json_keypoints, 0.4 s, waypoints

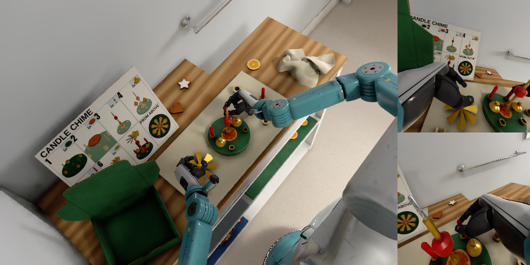R 600 -94 954, 50 60 -63, 75 -66 -3, 1, tips 16 35 124, 17 57 125, 6 45 63. L 524 118 983, 30 -75 -59, -93 -36 0, 16, tips 15 -25 124, 15 -68 125, 7 -44 74. Base. Camera 117 328 2027, 40 -24 -88, -69 -72 -12
{"right": {"points": [540.1, -165.4, 1029.7, 591.7, -87.0, 954.2, 607.5, -100.8, 953.6], "thumb": [15.9, 34.5, 124.0], "index": [17.0, 56.5, 125.1], "middle": [6.3, 44.6, 62.9]}, "left": {"points": [488.0, 208.6, 1054.0, 507.0, 111.8, 983.3, 540.1, 124.8, 983.5], "thumb": [14.9, -25.4, 124.4], "index": [15.4, -68.2, 125.2], "middle": [6.6, -43.7, 74.1]}, "base": [0.0, 0.0, 0.000]}

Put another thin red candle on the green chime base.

{"right": {"points": [540.0, -165.3, 1023.7, 592.0, -87.2, 948.1, 607.1, -100.4, 947.6], "thumb": [17.3, 43.6, 121.5], "index": [17.9, 47.8, 121.8]}, "left": {"points": [488.0, 208.6, 1054.0, 507.3, 111.9, 983.4, 539.8, 124.7, 983.5], "thumb": [15.1, -25.8, 124.3], "index": [14.9, -67.9, 125.2], "middle": [6.5, -43.9, 74.2]}}
